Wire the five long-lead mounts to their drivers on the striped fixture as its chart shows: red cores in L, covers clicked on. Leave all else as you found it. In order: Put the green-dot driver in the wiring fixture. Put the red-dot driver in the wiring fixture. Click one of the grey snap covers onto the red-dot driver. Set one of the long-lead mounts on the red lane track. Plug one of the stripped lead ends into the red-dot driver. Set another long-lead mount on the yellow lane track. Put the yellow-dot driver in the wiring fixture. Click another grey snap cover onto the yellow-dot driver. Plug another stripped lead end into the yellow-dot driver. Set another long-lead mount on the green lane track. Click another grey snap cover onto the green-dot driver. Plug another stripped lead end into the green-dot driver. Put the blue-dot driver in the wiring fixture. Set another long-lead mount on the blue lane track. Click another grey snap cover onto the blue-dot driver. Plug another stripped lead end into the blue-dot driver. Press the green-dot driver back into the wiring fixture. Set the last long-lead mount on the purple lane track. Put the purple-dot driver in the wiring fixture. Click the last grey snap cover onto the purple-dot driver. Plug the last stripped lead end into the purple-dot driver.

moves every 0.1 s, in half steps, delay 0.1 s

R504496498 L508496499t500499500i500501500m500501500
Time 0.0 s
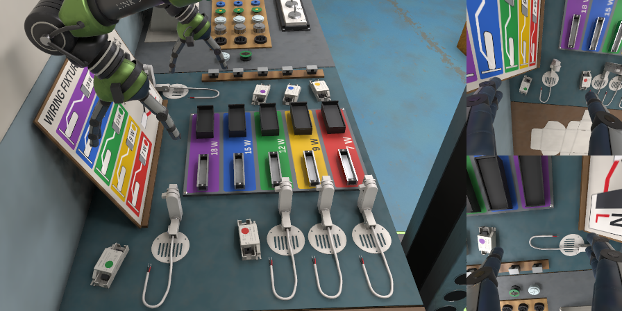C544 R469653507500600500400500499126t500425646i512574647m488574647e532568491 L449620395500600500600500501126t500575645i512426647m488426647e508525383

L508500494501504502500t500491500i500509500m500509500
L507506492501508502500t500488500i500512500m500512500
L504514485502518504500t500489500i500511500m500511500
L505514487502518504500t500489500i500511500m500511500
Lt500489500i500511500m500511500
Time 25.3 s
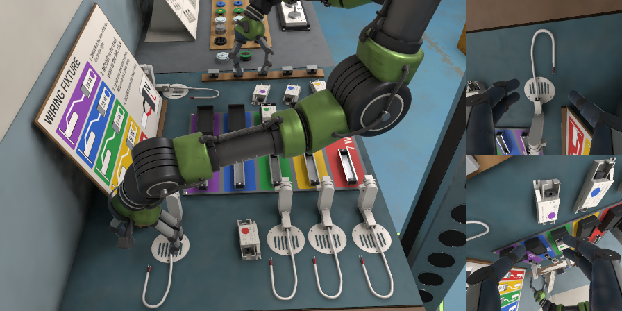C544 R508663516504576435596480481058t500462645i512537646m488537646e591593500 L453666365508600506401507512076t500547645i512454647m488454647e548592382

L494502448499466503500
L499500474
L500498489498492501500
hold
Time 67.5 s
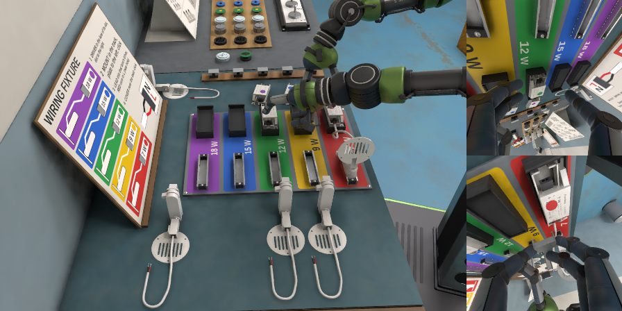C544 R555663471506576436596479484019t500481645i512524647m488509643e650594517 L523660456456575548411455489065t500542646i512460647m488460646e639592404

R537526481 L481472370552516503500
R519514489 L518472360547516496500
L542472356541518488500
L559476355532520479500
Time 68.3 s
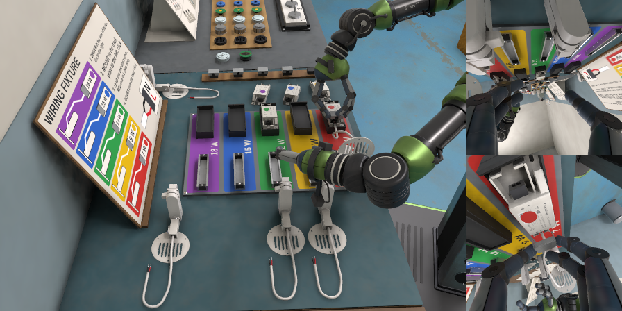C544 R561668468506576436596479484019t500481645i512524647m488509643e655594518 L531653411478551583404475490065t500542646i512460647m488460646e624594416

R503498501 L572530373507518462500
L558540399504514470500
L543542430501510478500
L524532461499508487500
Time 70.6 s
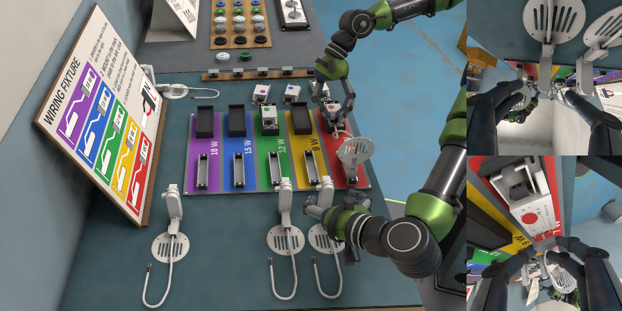C544 R561669468506577436596478483019t500481645i512524647m488509643e655594518 L544662387500550587400500500065t500542646i512460647m488460646e609593399

R502518504
R502518504
R502518504
R503520501
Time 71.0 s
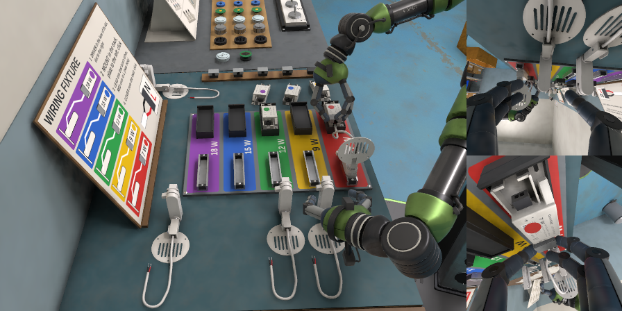C544 R561672469506577436596478483019t500481645i512524647m488509643e654594517 L544662387500550587400500500065t500542646i512460647m488460646e609593399

R503522501
R504524500t500513495i500477492m500497499 L503498501
R504528500t500515494i500474491m500495498
Rt500520490i500475492m500493497
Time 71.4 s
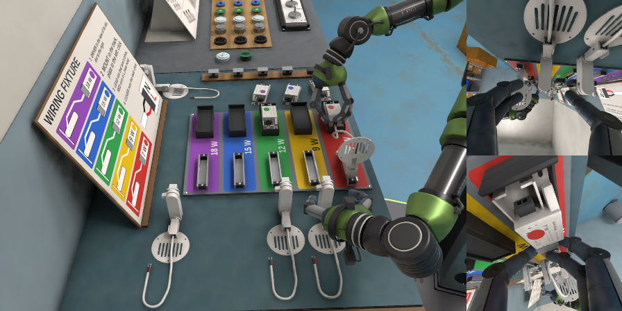C544 R561674469505577436596478482017t500483644i512526647m488509643e653594517 L545662387500550587400500500065t500542646i512460647m488460646e609593399

R507520501t500522489i500472491m500491496
R507512501t500524488i500469490m500489496
R509506500t500525487i500468489m500487495
R509502500
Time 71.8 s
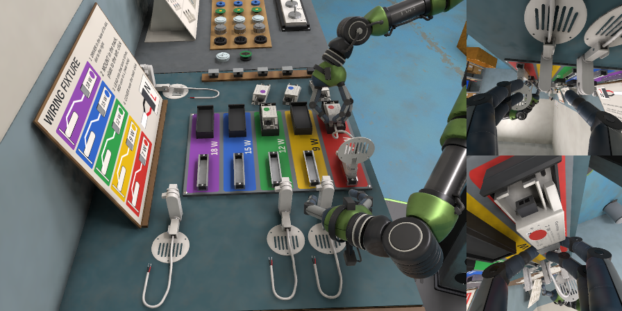C544 R560674469506577436596478483016t500485643i512527647m488508642e652594517 L545662387500550587400500500065t500542646i512460647m488460646e609593399

R509502500m500489496
R509502500
Rm500494497
hold
hold
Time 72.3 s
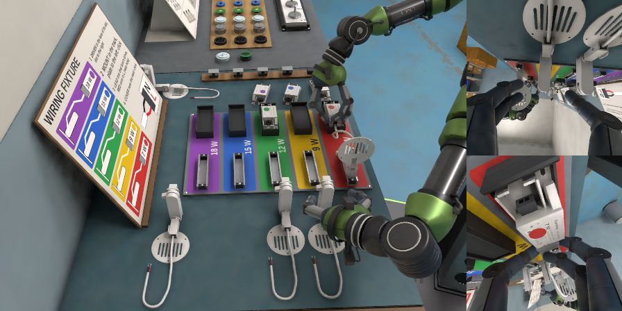C544 R560673469506577436596478483014t500485643i512527647m488504641e653595517 L544662387500550587400500500065t500542646i512460647m488460646e609593400

R507502501t500513495i500483496m500498500 L503500503t500495500i500505500m500505500
Rt500499500i500499500m500501501 L502506510500498500500
R507500501t500498500i500501500m500503501 L504516523t500495500i500505500
Rt500498500i500503500m500505501 L504526538500496500500t500495500i500505500m500505500
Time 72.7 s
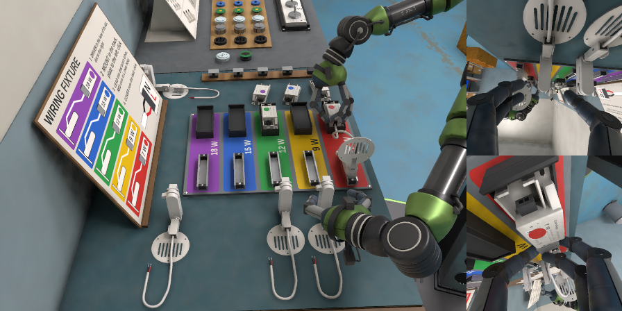C544 R561673469506577436596478483014t500484643i512527647m488502640e653594517 L545662388500550587400500500059t500539646i512463647m488462646e609593400

R504496500t500498500i500504500m500506502 L504534547t500495500i500505500m500505500
R503490501t500492500i500507499m500517503 L504536547t500495500i500505500
R503474507501500502500t500480501i500514499m500528504 L503530540500498500500t500495500i500505500m500505500
R502458519503496503500t500469501i500520500m500533505 L503524531t500495500i500505500m500505500
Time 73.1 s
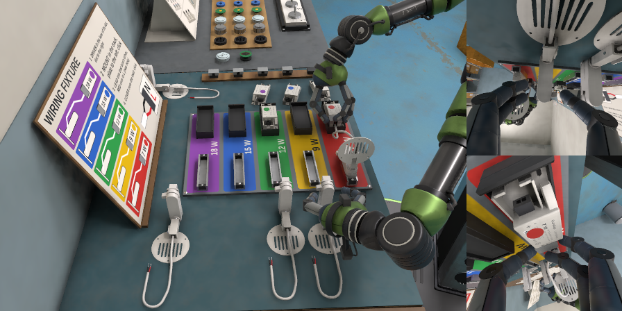C544 R561673469506577436596478483024t500479644i512531647m488509642e653594517 L545667394499550587400500498048t500533646i512468647m488467646e610594403

R502450552512490508500t500478501i500515500m500527503 L503514521t500495500i500505500
R501454590522482514500t500489501i500506500 Lt500494500i500505500m500505500
R502468626532474518500i500499499m500508500 L502502505t500494500i500505500m500504500
R500484649539468522500m500504500 Lt500494500i500505500m500504500
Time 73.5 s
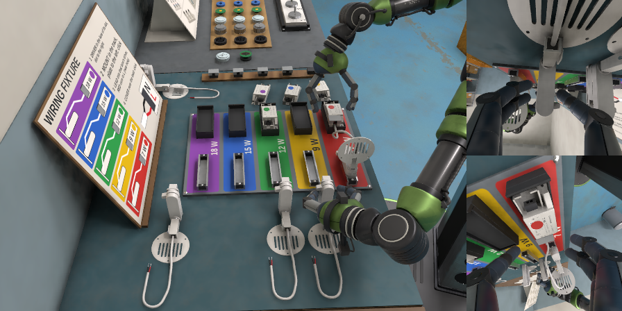C544 R561666476506581441598483486075t500453645i512548647m488542647e657594518 L545670398498550587400500498037t500527646i512473647m488472646e611594404

R502506659545466521500 Lt500494500i500505500m500504500
R501526658546466519500 Lt500494500i500505500m500504500
R504538641542470516500 Lt500499500i500505500m500504501
R505542617535474510500 Li500505500m500504501
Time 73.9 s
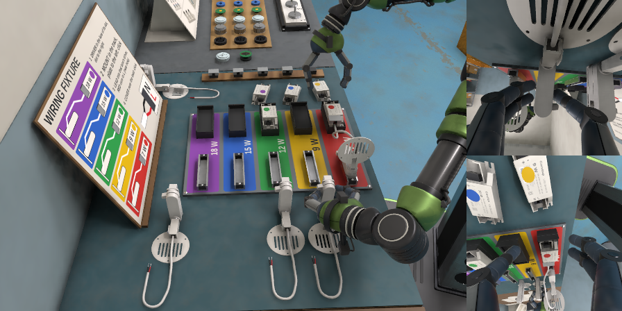C544 R561666502504593463600496502076t500453646i512546646m488545647e660594517 L545671399498550587400500498026t500521646i512479647m488477646e611594404

R504534577525482506500 L502496499i500500499m500505500
R502522543 L501490497m500506500
R504512518507496501500 L498474495499498503500m500506499
L492460486494496507500t500492497i500506499m500505498
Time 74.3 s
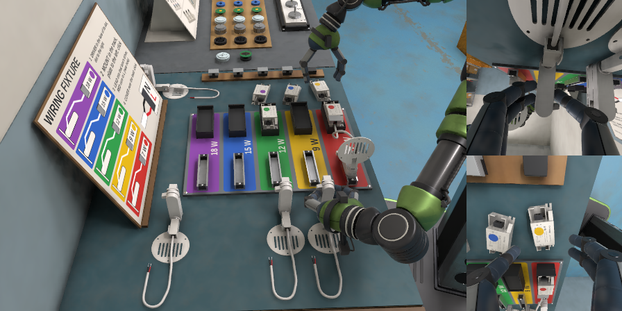C544 R561672517503597478599500513076t500453646i512546646m488545647e658594516 L545670399498550587400500498024t500522646i512480646m488481647e611594404

L469448470485486520500t500480492i500515496m500513495
L445446457475478533500t500470485i500523491m500521490
L419446451463468545500t500469484i500524490m500524489
L400450460454462554500t500471485
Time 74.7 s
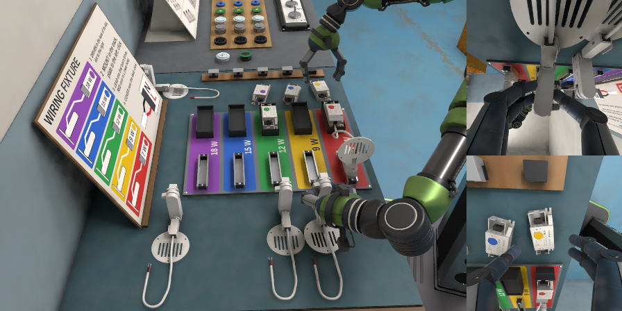C544 R561673518503598479599500514076t500453646i512546646m488545647e659594516 L540663394488555582401491492020t500519645i512482646m488482647e614594408

L385454488448460559500i500525489
L379460520444460556500
L386470558439462545500
L402482584433464531500
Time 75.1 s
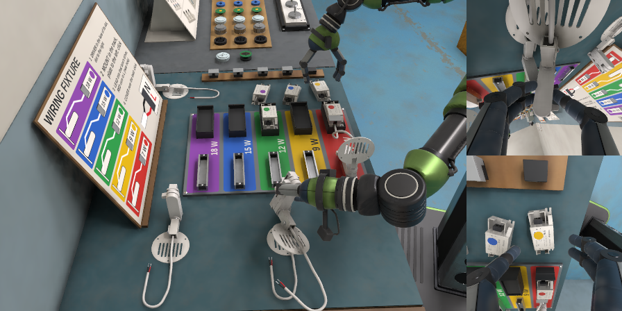C544 R561673518503598480599500514076t500453646i512546646m488545647e658594516 L520656390453566559412456480019t500519644i512482646m488482647e621594415

L431498604429470513500
L461510612427476498500
L498522617425480486500
L530528614424484477500
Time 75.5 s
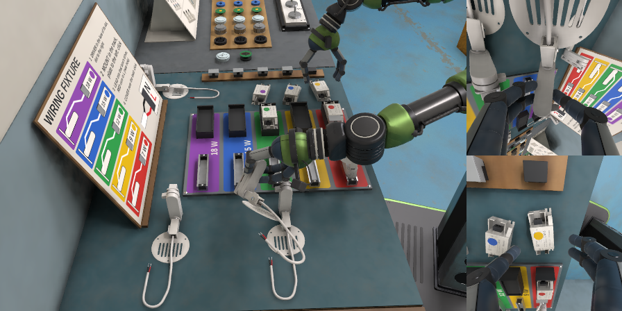C544 R561673518503598479599500514076t500453646i512546646m488545647e659594516 L505655405438576520422439486019t500519644i512482646m488482647e632593416

L564530603426486468500
L592530586434486460500
L618538563441484448500
L633542541450482437500
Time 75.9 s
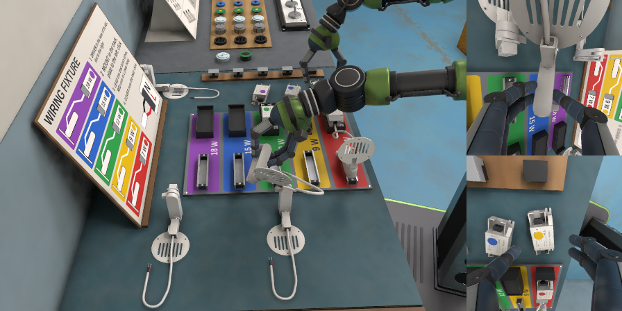C544 R561673518503598479599500514076t500453646i512546646m488545647e658594516 L513660421451585480413450503019t500519644i512482646m488482647e634593407

L630538520461482432500
L618532508472484434500
L586522501482488447500t500472487
L555512499491492465500
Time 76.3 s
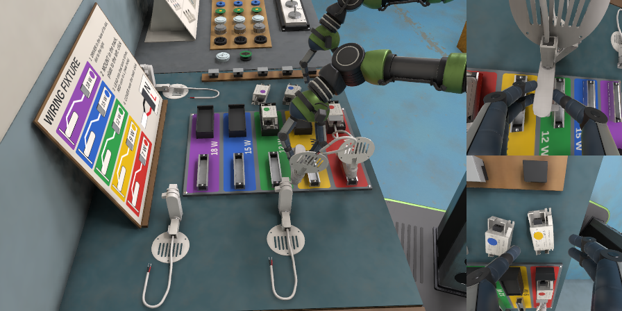C544 R561673518503598479599500514076t500453646i512546646m488545647e659594516 L535667426485588455401484502019t500519644i512482646m488482647e629594405

L526504499
L513500499499498492500
hold
hold
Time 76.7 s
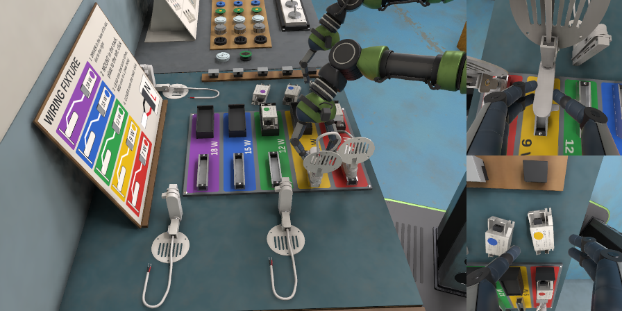C544 R561673518503598479599500514076t500453646i512546646m488545647e659594516 L542668426500587450400499500019t500519644i512482646m488482647e627594406

Lt500473487i500526488
hold
hold
hold
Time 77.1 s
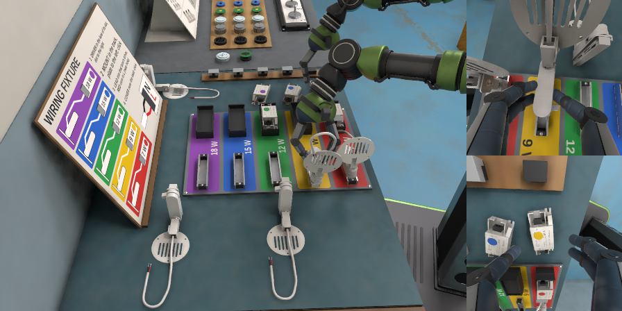C544 R561673518503598479599500514076t500453646i512546646m488545647e659594516 L542668426500587450400500500019t500519644i512482646m488482647e627594406

L501500497
hold
L500500496498498501500
hold
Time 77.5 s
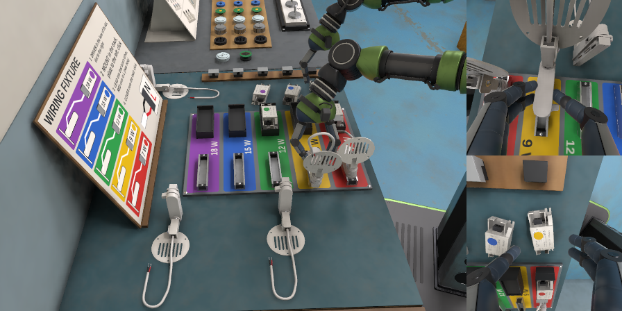C544 R561673518503598479599500514076t500453646i512546646m488545647e659594516 L542668426500587451400500500019t500519644i512482646m488482647e627594406

hold
L500498500500500500500
hold
hold
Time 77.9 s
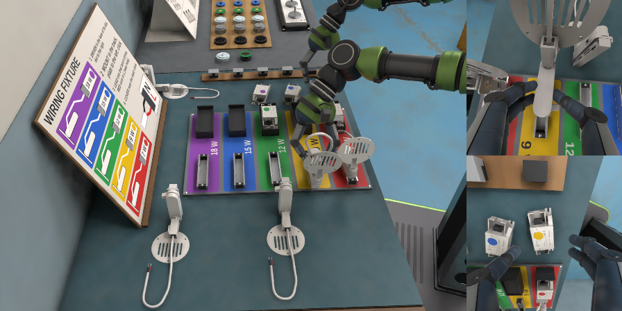C544 R561673518503598479599500514076t500453646i512546646m488545647e659594516 L542669425501587450400500499019t500519644i512482646m488482647e627594406

hold
hold
R500502500t500502500i500497500m500498500
R500506500t500504500i500494500m500495500
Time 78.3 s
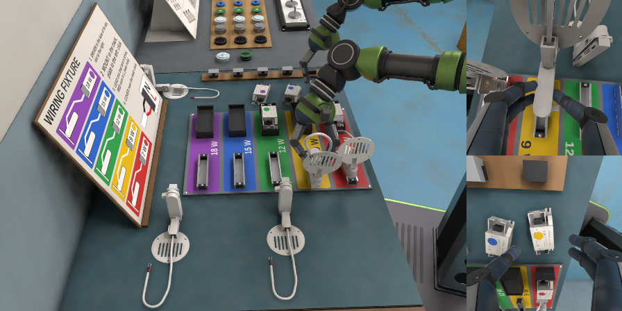C544 R561673518503598479599500514076t500453646i512546646m488545647e659594516 L542669425501587450400500499019t500519644i512482646m488482647e627594407

R499518498t500504500
R499528498t500505500i500495501m500495500
R499534498t500505500i500495501m500495500
R500534500t500505500i500495500m500495500
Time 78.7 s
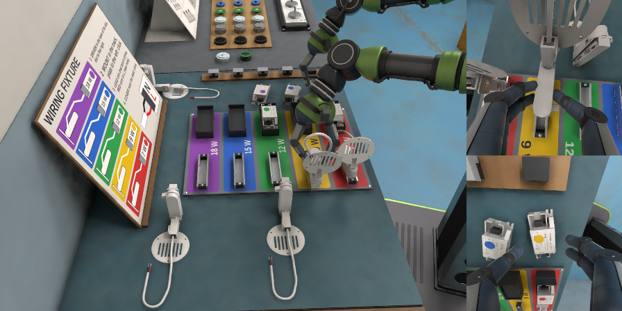C544 R561676518503598479599500514066t500458646i512540647m488540647e657594516 L542669425501587450400500499019t500519644i512482646m488482647e627594407

R500526500t500505500i500495500m500495500 Lt500473488i500527487m500525489
R500516500t500505500i500495500m500495500
Rt500505500i500495500m500495500
Rt500505500i500495500m500495500
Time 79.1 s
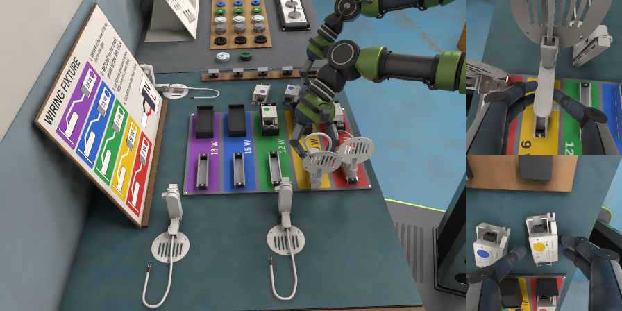C544 R561680518503598479599500514054t500464646i512534647m488535647e655594517 L542669425501587450400500499019t500519645i512482646m488483647e627594407

Rt500505500i500495500m500495500
Rt500505500i500495500m500495500
Rt500506500i500495500m500495500
Rt500506500i500495500m500495500
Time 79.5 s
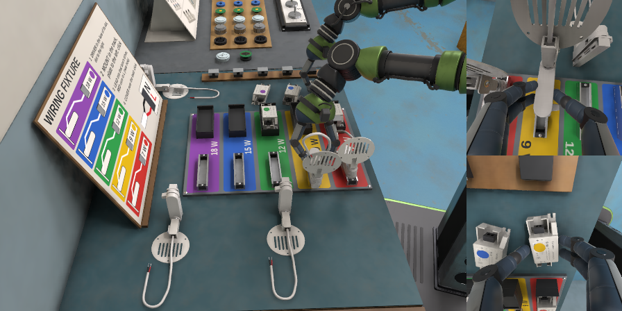C544 R561681518503598479599500514043t500469646i512529647m488529647e655594517 L542669425501587450400500499019t500519645i512483646m488483647e627594407

Rt500506500i500495500m500495500
Rt500501500i500499500m500498500
R502494499t500512496i500491497m500491497
R502486499t500524490i500482494m500482494
R502470499499498503500t500532485i500475491m500475491
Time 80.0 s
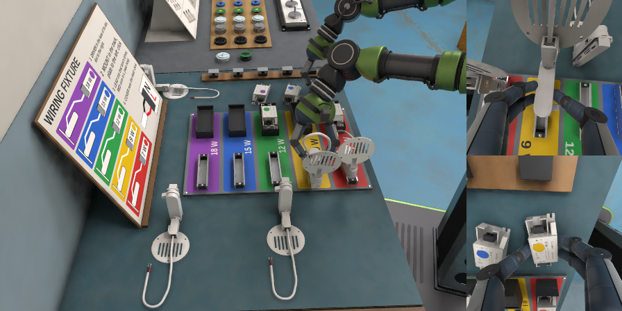C544 R561680518503598479599500514037t500473646i512526647m488527647e655594517 L542669425501587450400500499019t500519645i512483646m488483647e627594407

R501454497496500506500i500475491
R500450489487500519500i500474491m500474491
R495456480477502532500t500529487
R492468473472508545500
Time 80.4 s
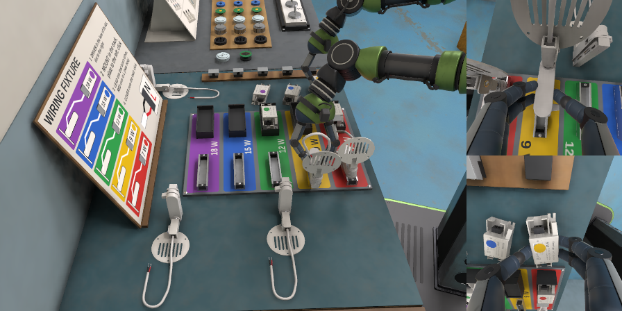C544 R560674518500597477599504514034t500476644i512526646m488526646e659594516 L542669425501587450400500499019t500519645i512483646m488483647e627594407

R483472468470516555500
R477470464475522557500
R472466462484528556500
R473470464494526540500
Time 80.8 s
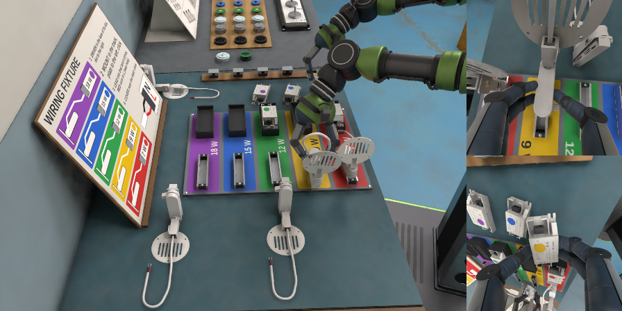C544 R557669512471588463594534505034t500476644i512526646m488526646e668593513 L542668425501587450400500499019t500519645i512483646m488483647e627594407

R476476467503522525500
R478480466507516515500
R477480464509514511500
R476480462510514508500
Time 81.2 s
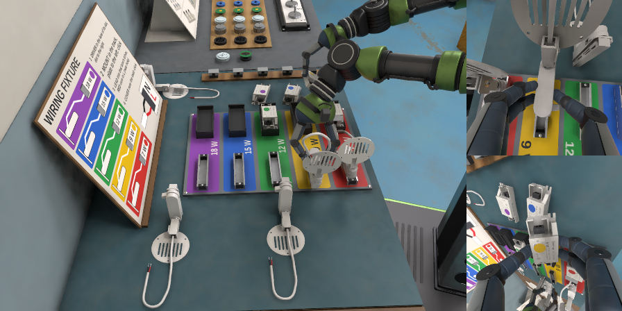C544 R552664506450580468586551493034t500476644i512526646m488526646e673592515 L542669425501587450400500499019t500519645i512483646m488483647e627594407

R470482443517516499500
R461484419526518488500
R461492410528514474500
R471504412522508461500
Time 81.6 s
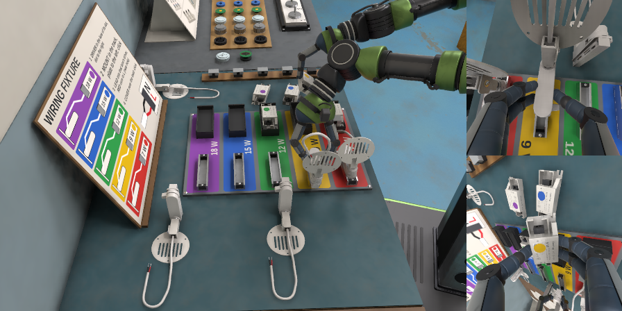C544 R546661498446582480584553490034t500476644i512526646m488526646e670593520 L542668425501587450400500499019t500519645i512483646m488483647e627594407

R482516422515502451500 L502500499t500473488i500527486m500524489
R488520431503494444500
R491522441493486437500
R493524455484482441500
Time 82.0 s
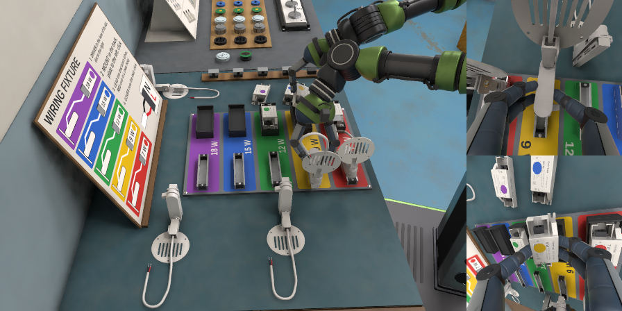C544 R542664485468594491594532491034t500476644i512526646m488526646e655594518 L542669425501587450400500499019t500520645i512483646m488483646e627594407

R494524468481480454500
R495520480484486470500
R499514492489492485500
hold
